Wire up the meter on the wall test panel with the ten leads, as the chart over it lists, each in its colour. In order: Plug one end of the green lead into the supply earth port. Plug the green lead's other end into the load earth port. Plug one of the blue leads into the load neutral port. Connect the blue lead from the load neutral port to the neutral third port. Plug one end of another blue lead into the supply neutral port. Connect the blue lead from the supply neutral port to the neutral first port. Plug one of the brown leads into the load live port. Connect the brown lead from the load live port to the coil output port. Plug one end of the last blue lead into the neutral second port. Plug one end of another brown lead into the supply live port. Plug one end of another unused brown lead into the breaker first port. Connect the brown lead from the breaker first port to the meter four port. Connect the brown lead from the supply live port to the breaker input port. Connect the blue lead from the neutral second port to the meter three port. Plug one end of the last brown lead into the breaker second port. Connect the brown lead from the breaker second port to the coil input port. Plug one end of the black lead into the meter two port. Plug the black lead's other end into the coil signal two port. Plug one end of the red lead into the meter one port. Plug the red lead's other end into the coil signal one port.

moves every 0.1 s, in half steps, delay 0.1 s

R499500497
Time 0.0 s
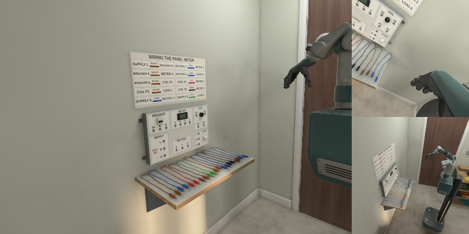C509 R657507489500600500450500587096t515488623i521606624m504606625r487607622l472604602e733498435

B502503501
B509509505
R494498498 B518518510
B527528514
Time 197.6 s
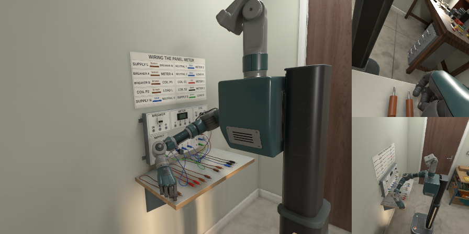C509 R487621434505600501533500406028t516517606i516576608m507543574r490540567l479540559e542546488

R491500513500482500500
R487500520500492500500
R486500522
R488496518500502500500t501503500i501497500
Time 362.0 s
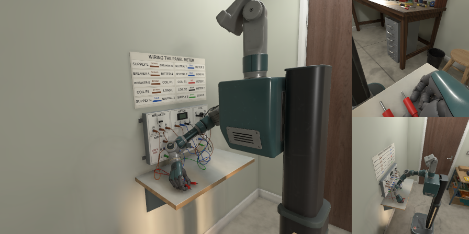C509 R506622453548586484467501405011t518528607i518563608m506544574r490540566l478539560e556541499

Rt499504500i500495500
Rt499505500i501495500
Rt499500500i500499500
R501502496t500506497i501494496m500500499r500500499l500500499
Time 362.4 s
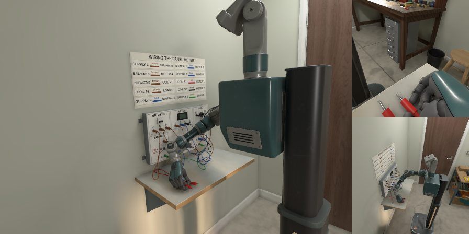C509 R506622452548586484467500405007t518530607i518559608m506544574r490540566l478539560e556541499

Rt500513494i502488493m501500497r500500497l501500497
Rt502519490i504483489
Rt501516493i503485492m500500497r500500497l501501497
Rt502517492i504484490m500500497r500500497
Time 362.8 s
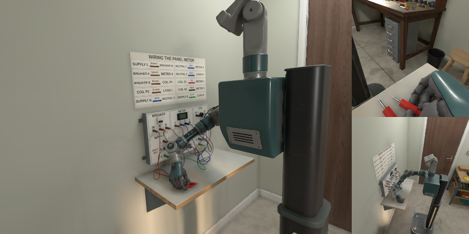C509 R506622452548586484467500405001t518534604i519556607m507543571r490540564l479539557e556541499

Rm500500497r500500497l500500498
Rt502517492i504483489m500500497r500500497l500500498
Rt502517491m500500497r500500497l500500498
hold
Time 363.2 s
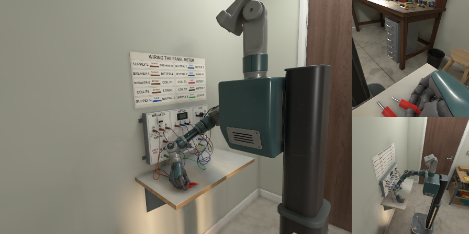C509 R506622452548586484467500406000t518535605i519556608m507544568r490540560l479540554e556541499

Ri504482488m500500497r500501498l500501498
hold
R501500498t503520489i505480486m500501498
R501490498t503522487i505478484r500501499l500501499
R501480496i505477483m500501499
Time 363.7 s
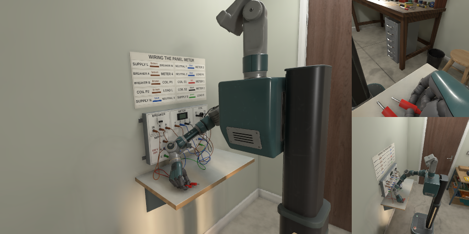C509 R506622452548586483467500406000t518535605i519556608m507544563r490541557l478541552e556541499

R501470496503498499500t502519489i504480486m500501499r499501499l500501499
R502464497507494500500t502515492i504484489m500501498r499501498l500501498
R502458497512484503500t501511495i502487493
R502456497518476505500t502511495r500501499l500500499
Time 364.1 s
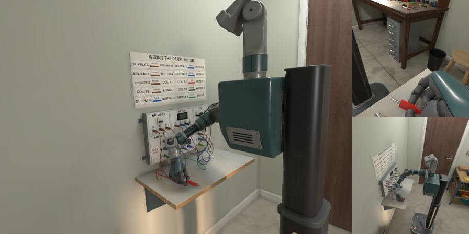C509 R507615452548587488471503404001t517535606i518556608m507545562r490542555l478542550e557536501

R504450501523468508500t502512494i503486492m500500501r500501500l500500501
R508446505527462510500i502486491
R513444513526456512500t502513494
R517442521523454513500t503515492i504484489l501499500
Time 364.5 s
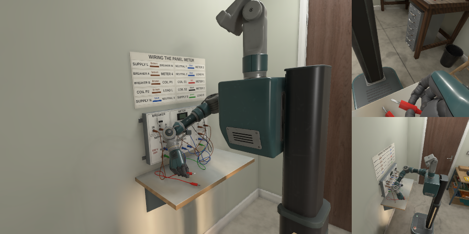C509 R508604455542590516495519402001t516535606i518556609m507546562r490543555l477543550e553524501

R521442530518452512500t503517490i504482487
R525444538516450513500t504520489i505480486
R528446545514450512500t504522487i505478484
R529446550511450509500t505524485i506477482
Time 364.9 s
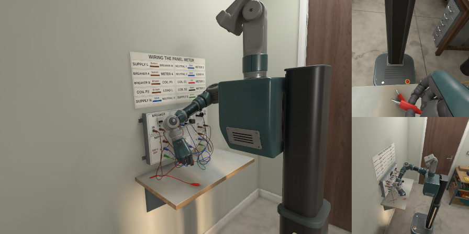C509 R512592464522589540527533410001t516535606i518556609m507546562r490543555l478542550e554510502

R532448557507450507500
R534452561504448508500
R534454565506448506500t504521487i505479484e559460512
R534456568505448503500t504523485i505477482e561462509
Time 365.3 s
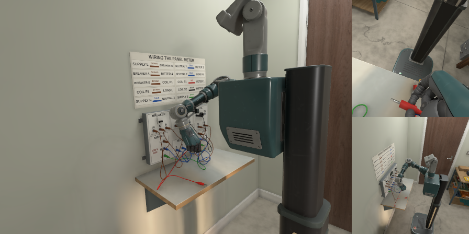C509 R518581477499588547557539428000t517535606i518556609m507546562r490543555l478542550e564500506

R532460571504448501500
R531462573504448501500t504522486i505478483
R530466575506448499500
R527468575507448497500t504524484i505477482
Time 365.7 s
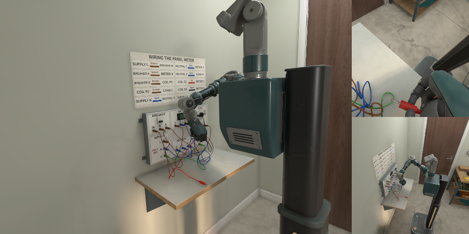C509 R524572493480587546580542456000t516535606i519556609m507546562r490543555l478542550e579493508

R523470575508448496500
R518472574508448496500t505523484e559486498
R514478574511448495500e553490496
R510480571512448496500e553496496
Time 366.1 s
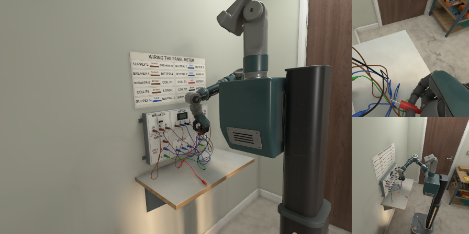C509 R528566510466586538591540492000t516535606i519556609m507546562r490543555l478542550e593491508

R505484568511450498500e550502497
R499486564513450499500e545504496
R494490556514452500500e539506495
R490492548512456500500
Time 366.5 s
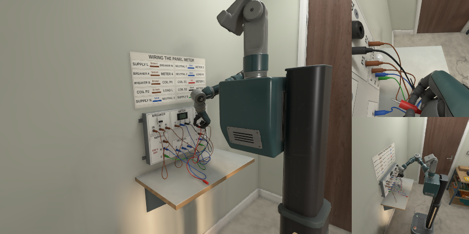C509 R529563525454584530588537530000t517535606i519556609m507546562r490543555l478542550e604490507

R488494540511462502500
R486496532511468502500t504522486i505478484
R487498523509476501500t504520488i505480486
R490500515506482502500t503516491i503483489m500500499r500501499l500501500
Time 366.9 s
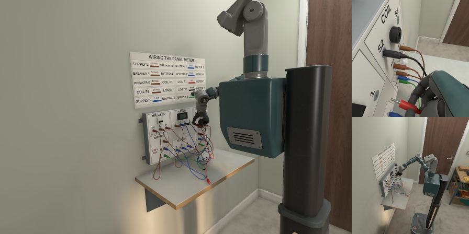C509 R526562533447582522576535555000t517535606i519556609m507546562r490543555l478542550e610492506

R494500506t503511494i503487492
hold
R499498497500500500500m500500501
hold
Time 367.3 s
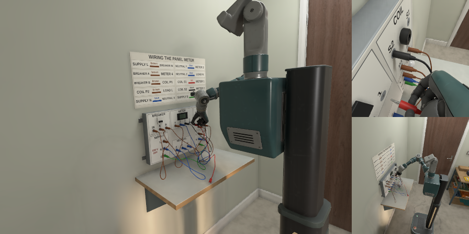C509 R525562535445581520572534560001t517535606i518556609m507546561r490544555l478543550e611493506

hold
hold
Rt502512494r500500501l501499501
R499498497
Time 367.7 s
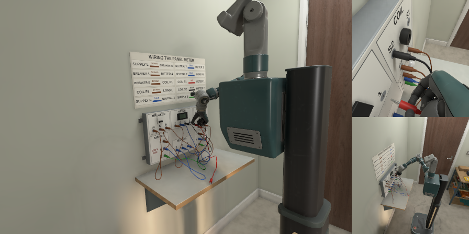C509 R525562535445581520572534560001t517535606i518556609m507546562r490544555l478543550e611493506

R496498502502498501500
R496496507502496501500
R495496508502496501500
R495496508
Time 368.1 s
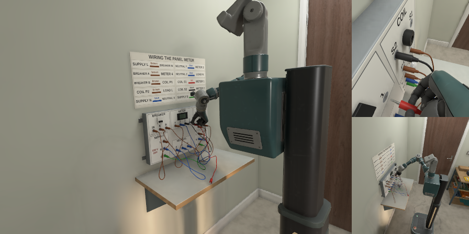C509 R524562537444581520571534561001t517535606i518556609m507546562r490543556l478542551e611493506

R493498507500498500500
R492498504
R495494504
R498492503502500501500
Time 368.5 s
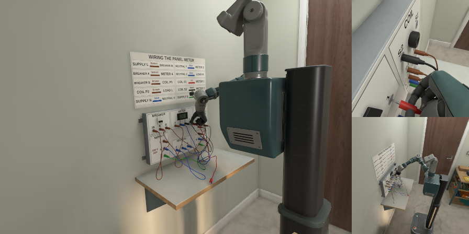C509 R523562539444581519570535562001t517535606i518556609m507546562r490543556l478542551e611493507

R497492505505502503500
R497492505509504508500
R493494507512506510500t503514493i503486491
R489496509514508512500t503516491i503484489
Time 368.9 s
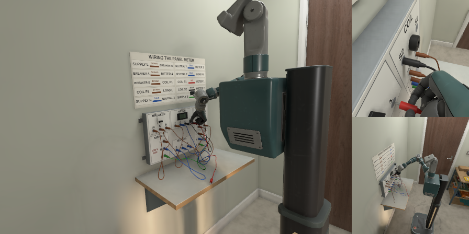C509 R522560540441577523570535562001t516535606i518556609m507546562r490543556l478542551e611494506

R483496511t504518489i504481487
R485496509505502503500t505520488i505479484
R485494509t505522486i505477482
R482494512t506524485i506476481
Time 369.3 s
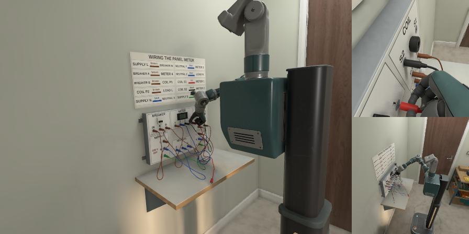C509 R521560542439574529571534562001t515535606i518556609m507546562r490543556l478542551e610495507

R480494513e487492501
R477494516
R475494520
R475494520
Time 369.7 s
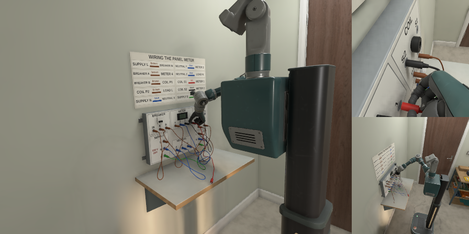C509 R520560542439574529571534561000t513536605i518557609m507546562r490543556l478542551e608494507

R474494521
R478496519
hold
R482496517
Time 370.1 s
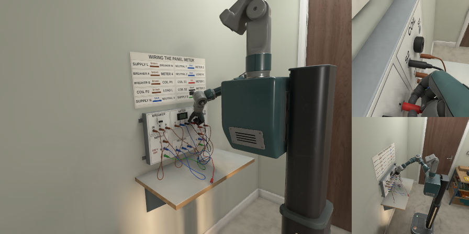C509 R519560543439574530571534561000t513536605i518557609m507546562r490543556l478542551e607494507

R494498506
R501500498
R502500497
hold
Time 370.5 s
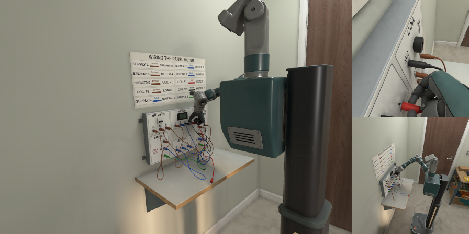C509 R519560543439573530571534562001t514535605i518556609m507546562r490543556l478542551e608494507

hold
Rt507522486i506476481
Rt505515492i503485488m500499504r500499502l500499501
Rt504502500i501500496m500499506r500498506l500499503
Rt503494501i499508498m500499508l501498507
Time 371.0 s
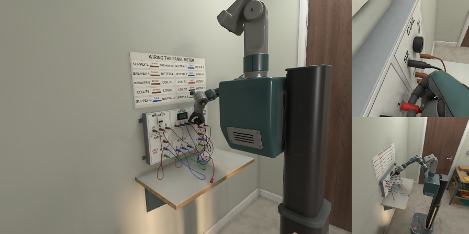C509 R520560543439573530571534562001t514535605i519557609m507545563r490543556l478541551e609494507

Rt503492502i499509499m500500506r500499504l501498507
Rt502492501i498508500m500500505r500499504
Rt500497500i499503500r500499504
Rt500500499m499500503r500499505
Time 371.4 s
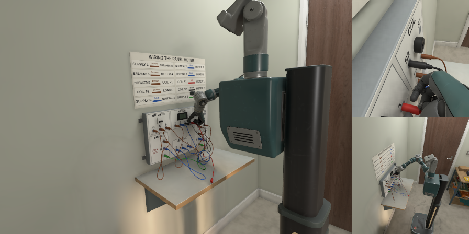C509 R520560543439573529571534562012t518528607i518566607m507544572r490541563l479539559e609494507

Ri500499500m499499503r500500506
R501500496t500501500
R503500495
R507492493m500500501r499500501
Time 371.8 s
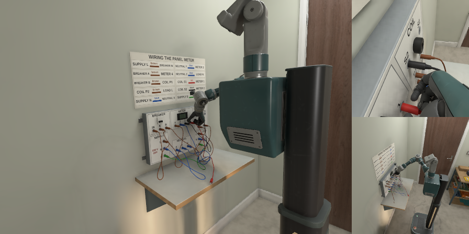C509 R520560543439573529570534562012t518528606i517566607m506543575r490540568l479539559e609494507

R512484489500498500500
R519480482498494499500m500500499
R526482474497488498500r500500498
R531486463493478496500
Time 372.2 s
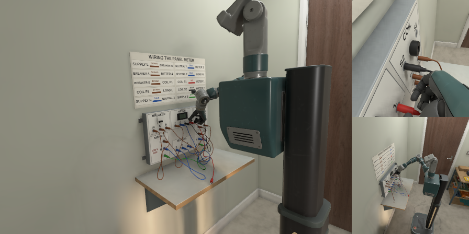C509 R522557541438574527569534563011t518528606i517566607m506543575r490540569l479539559e613494506

R536492449492470495500
R539502437489464491500m500501500r500500498
R536508430488460490500i500500501
R532512425488456490500
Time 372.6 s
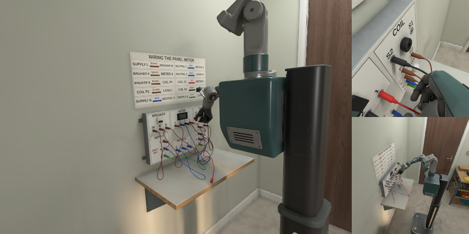C509 R530556531438578510557536574011t518528606i517566607m506543574r490540567l479539559e626496502

R527518422491454489500
R521524421493454488500
R517528420493454488500i500500499
R511534421493454488500
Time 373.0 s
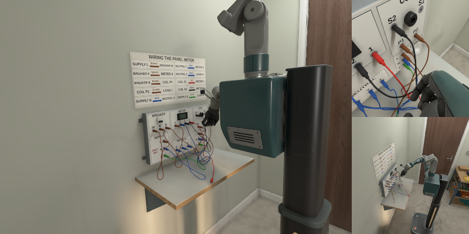C509 R537561513446583484533538587012t518528606i517566608m506544574r490540566l479539559e637502498

R505540424497454491500
R498544430500452493500
R493550438502452494500e496520507
R487558446502452497500
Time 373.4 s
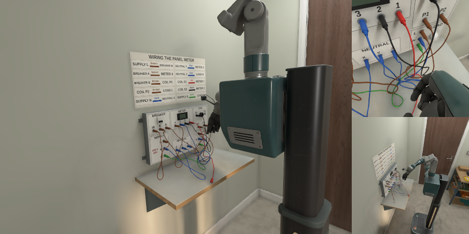C509 R539569497462586465504539592012t518528606i518566608m506544574r490540566l479539559e638505497

R484566451506452499500
R486570452508454503500e482532512
R490574450508456505500e488534511
R496576447508456510500e491536506
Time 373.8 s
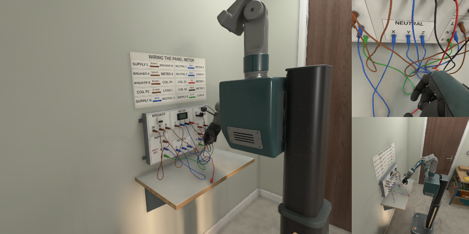C509 R537583485478587457471536588012t518528606i518566608m506544574r490540566l479539559e633510501

R499574447510458514500
R507570445511460517500e515550491
R513562444511462519500e529558481
R518550447509466523500e539548473
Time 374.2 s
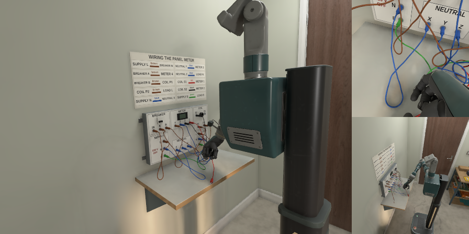C509 R537600474484588456441527576012t518528606i518566608m506544574r490540566l479539559e632519502

R517538456509470523500e540536471
R513526470507480519500e534526474
R508518481503486514500e530522477
R504514486502488511500e532526473
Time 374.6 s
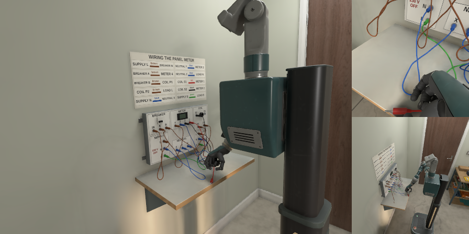C509 R540608465480588457422512561012t518528606i518566608m506544574r490540566l479539559e639528496

R505512489502490511500e533528469
R507514493502492511500e534526467
R506516494501490513500e528524468
R503512495501494510500
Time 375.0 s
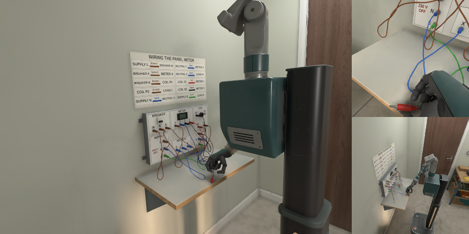C509 R541611463476587457417504555012t518528606i518566608m506544574r490540566l479539559e645534490

hold
hold
hold
R489508498500494500500
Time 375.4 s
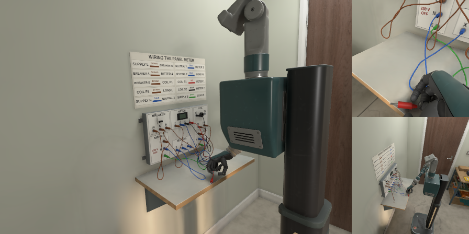C509 R541613462473586456415500553012t518528606i518566608m506544574r490540566l479539559e647536488

R481516500500490500500e485522505
R476522501500490500500
R478524500500490500500
R486524500
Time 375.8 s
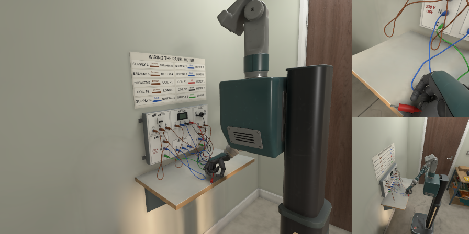C509 R538616462476585454412501548012t518528606i518566608m506544574r490540566l479539559e644540489

R494522498
R498520496501498498500
R499514497t500503500i500497500
R500508500t500505500i500495500
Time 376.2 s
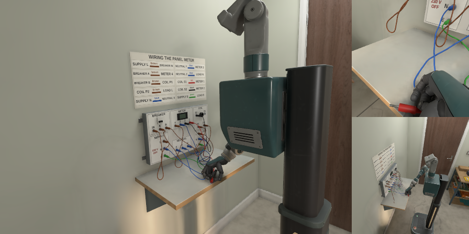C509 R536621462478586454410501544012t518528606i518566608m506544574r490540566l479539559e641543490

R501504498
Ri501495500
R501504496i500495500
Rt499502500i500495500
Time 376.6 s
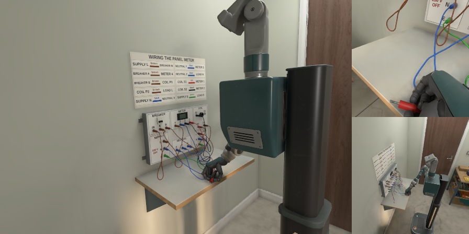C509 R536622463478586454410500544005t518533606i518561608m506544574r490540566l479539559e641544490

Rt499500500i500496500
R501502496t500501499i501498499
R502494497t501510495i502491495m500500498r500501498l500501498
R502484497t502518489i504484489m500500497r500500497l501500497
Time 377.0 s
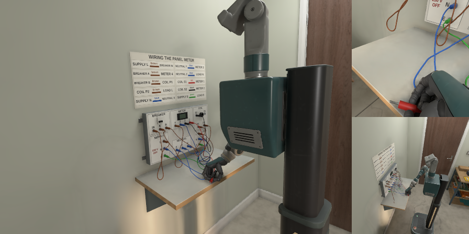C509 R536622463478586454410501544003t518533606i518558608m506544574r490540566l479539559e641544490

R501472496501502498500t502517490i503485490m500500497l501500497
R501464496501504496500t501513494i502488494m500500497r500500497l501501498
R499458497499510487500t501510496i502491496m500500497r500500497l501500498
R498452503497516479500m500500497r500500497l500500498
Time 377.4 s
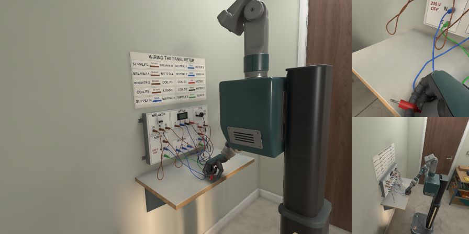C509 R536617463479586454411502546000t518535605i520557607m506544570r490540563l479540556e642541490

R498446511496524473500t501511494i499489494m500500497r500500497l500500498
R500442522495530471500t502514492i501487493m500500497l500500498
R502440533494534470500t503516490i503485491m500500497r500501497l500501498
R505438544493538471500t503519488i504484489m500500497l500501498
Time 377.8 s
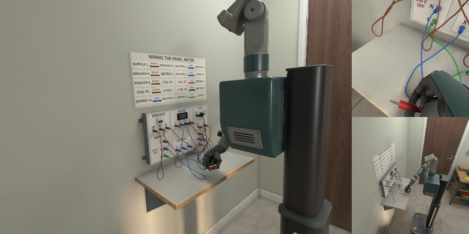C509 R536606466487588455422519560000t518535606i519556607m506544566r490540560l479540553e640538493

R512434551490540475500t503521487i504482488m500501498r500501498
R520430554489540476500t503522485i505480485m500501498r500501499l500501499
R530428553489542481500
R536428555491542485500r500501499
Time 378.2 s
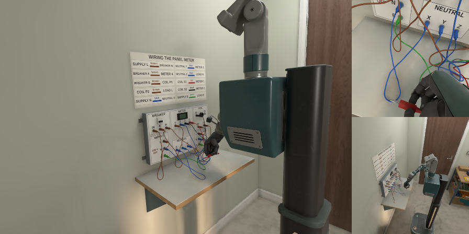C509 R539591477491587452449537578000t518535606i519556607m506545563r490541557l478541551e639533495

R540432560492544487500i505480486r500501499
R538436566491544492500
R538440573492542495500
R537444579492542497500t502520487i504481487r499501499
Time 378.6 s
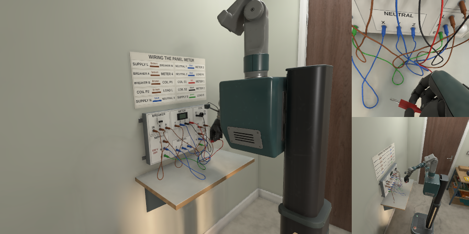C509 R547577491482585451480546587000t518536606i519557607m506545563r490542556l478542551e645524493

R536450584494544498500t502516490i503485490m500501499l500501499
R534454587496544499500t501512493i502488493m500501498r500501498
R531456587498544503500t501509495i502490495m500500499r500501499
R529460586498544506500i500490494
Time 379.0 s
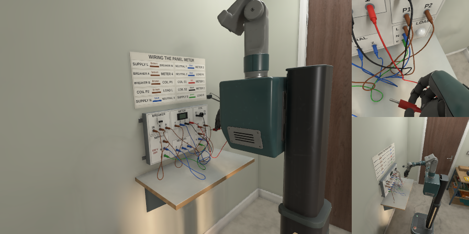C509 R555565510467583455510551586001t518535606i521557608m506546562r490543555l478542550e649519490

R527462587500546507500m500500501
R522466586502546508500
R514470584502546511500t503512494i500490494m500500501r500500501l501499501
R509476580504544512500t503510495i500491495
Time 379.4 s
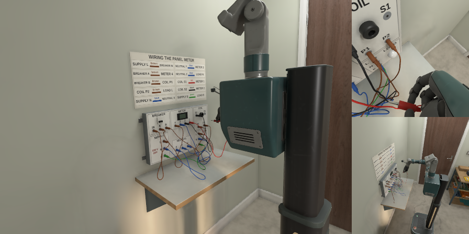C509 R560557530450580468535553577001t518535606i521556607m506546562r490543555l478543550e650518489

R501480575504544512500
R494484568506542513500
R489488557507538512500t502511494
R486492546505532511500
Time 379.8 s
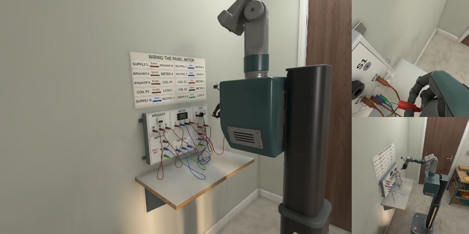C509 R560553548435575489554555564001t519535606i521556607m506545562r490543556l478542551e646520492

R484496535503526509500
R484498528504522508500
R488500518504516505500
R491500511502512504500
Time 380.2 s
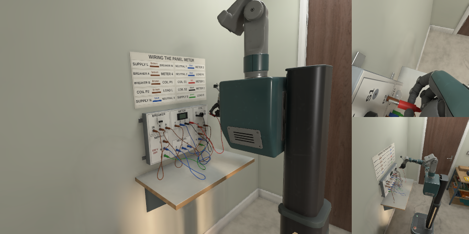C509 R556552558429571506562557554001t519535606i521556607m506545562r490543556l478542551e642522495

hold
R497498498502502501500
R499498497
hold
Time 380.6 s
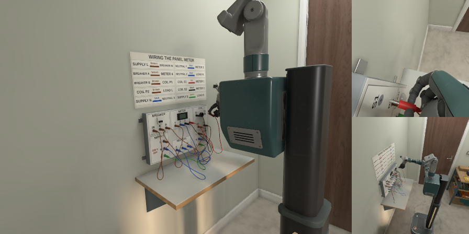C509 R555552560429569511564558551001t519535606i521556607m506545562r490543556l478542551e640523496

hold
R497500498496500495500
R493500500493500493500
R489500502491500492500
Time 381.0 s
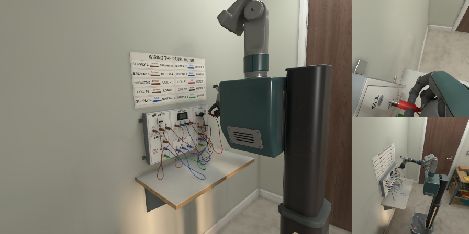C509 R555552560429570510565558550001t519535606i521556607m506545562r490543556l478542551e639523497

R489500502489500491500
R490500501489500491500t503511495
R493500500491500492500
R496500499
